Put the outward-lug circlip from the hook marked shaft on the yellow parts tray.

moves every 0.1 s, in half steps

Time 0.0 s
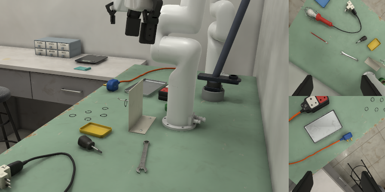C521 R479543615499599489417493445089e584480646 L501527408489599497467499594089e546478509

L500500500500500500460
L496506512500502498460
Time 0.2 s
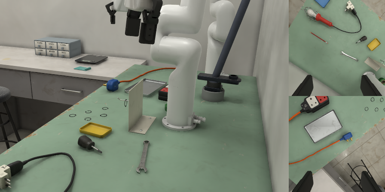C521 R479543615499599489417493445089e584480646 L501527408489599497467499594089e546478509

L490516532500504496460
L479528558500506492500
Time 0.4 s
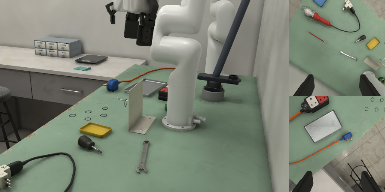C521 R479543615499599489417493445089e584480646 L500529411490599497468500595086e547479511

L473540578500508490460
L467546592500510488464
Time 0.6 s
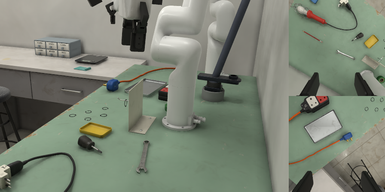C521 R479543615499599489417493445089e584480646 L497534421494600497472501596066e549480515

L469548594500510488500
L469548594500512486500
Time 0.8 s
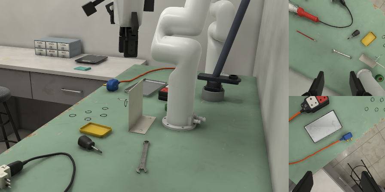C521 R479543615499599489417493445089e584480646 L495537428498600497474502597052e552482520

L469548594500512486500e520518540
L469550596500512486500e518518536
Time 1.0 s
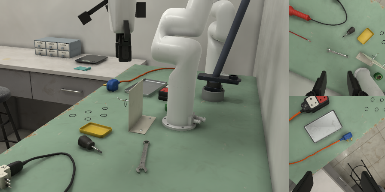C521 R479543615499599489417493445089e584480646 L491542437503600497479503598043e555483524

L471550594500512486500e518516528
L473552592502514484500e518512518
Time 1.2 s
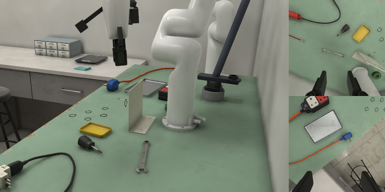C521 R479543615499599489417493445089e584480646 L488549449509600497484505599043e556485527

L473552592500514484500
L473554590500514484500
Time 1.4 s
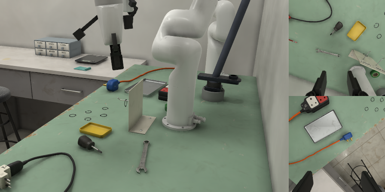C521 R479543615499599489417493445089e584480646 L486553456513599496488505599043e558486529

L473554590500516482500
L477558590502516480500
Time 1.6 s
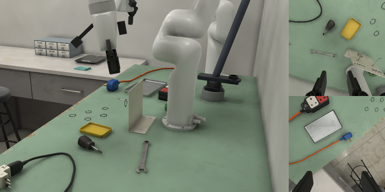C521 R479543615499599489417493445089e584480646 L483558465519598495494506600043e559486528

L479558590502518478500
L481560586502520476500e476484478
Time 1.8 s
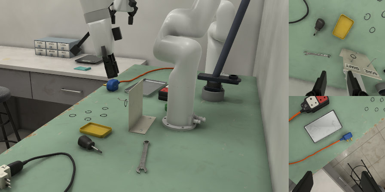C521 R479543615499599489417493445089e584480646 L481566477528596494502506600043e558485526

L483562582500522476500
L489564574500524474500
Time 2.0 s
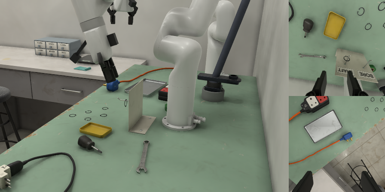C521 R479543615499599489417493445089e584480646 L479572485536593491511506599043e555483523

L497560560500524472500
L504552542502524472500
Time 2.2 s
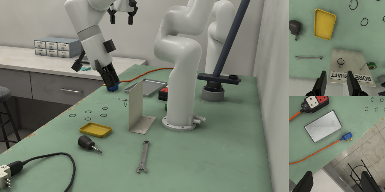C521 R479543615499599489417493445089e584480646 L479578490544589487519504598043e549481519

L508542528502522476500
L510534514500518480500
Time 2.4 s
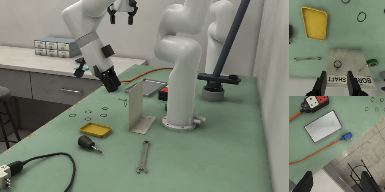C521 R479543615499599489417493445089e584480646 L480582493551585485527502596043e543479514

L510524504500514484500
L506512498500508490500
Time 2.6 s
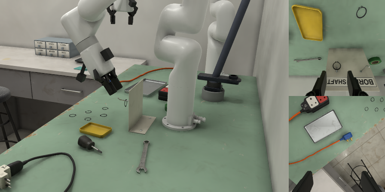C521 R479543615499599489417493445089e584480646 L481584493554582482531500595043e539478511

L504504498
hold
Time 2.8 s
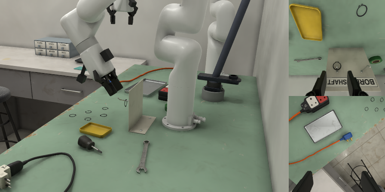C521 R479543615499599489417493445089e584480646 L481584493555582482532500595043e538478510

hold
hold
L506512498
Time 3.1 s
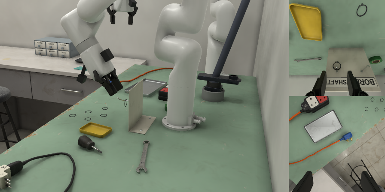C521 R479543615499599489417493445089e584480646 L481584493555582482532500595043e538478510

L514524494
L522534492
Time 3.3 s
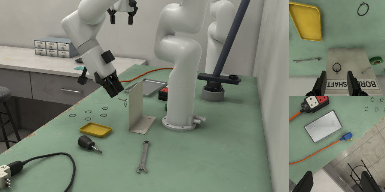C521 R479543615499599489417493445089e584480646 L482586493555582482532500595043e538478510

L524534492
L524534494
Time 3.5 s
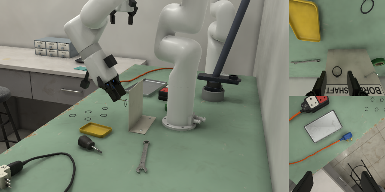C521 R479543615499599489417493445089e584480646 L485590492555581482532500595043e538478509

L520530494
L514522494
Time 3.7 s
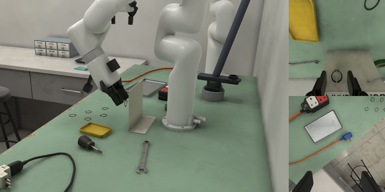C521 R479543615499599489417493445089e584480646 L487593491555581482532500595043e538478509

L510516496
hold
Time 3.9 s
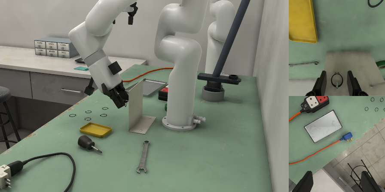C521 R479543615499599489417493445089e584480646 L488595490555581482532500595043e538478509

L502502500
hold
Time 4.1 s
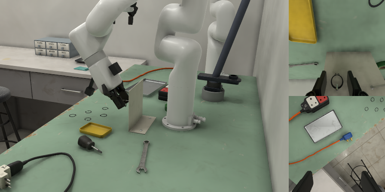C521 R479543615499599489417493445089e584480646 L488595490555582482532500595043e538478509

L500500500500500500478
hold
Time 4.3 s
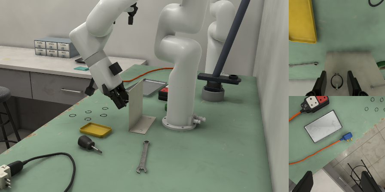C521 R479543615499599489417493445089e584480646 L489595490555582482532500595043e538478509

hold
hold
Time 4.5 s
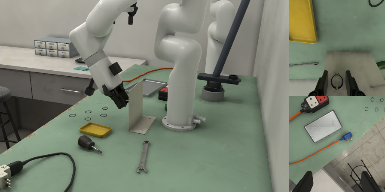C521 R479543615499599489417493445089e584480646 L488595490555582482532500595032e538478509

hold
hold
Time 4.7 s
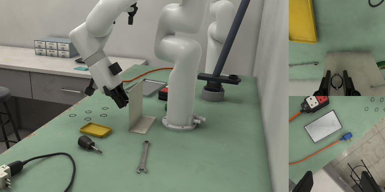C521 R479543615499599489417493445089e584480646 L488595490555582482532500595024e538478509

hold
L500500500500500500495
hold
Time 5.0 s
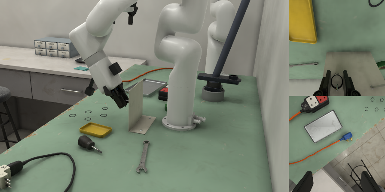C521 R479543615499599489417493445089e584480646 L488595490555582482532500595024e538478509

hold
hold
hold
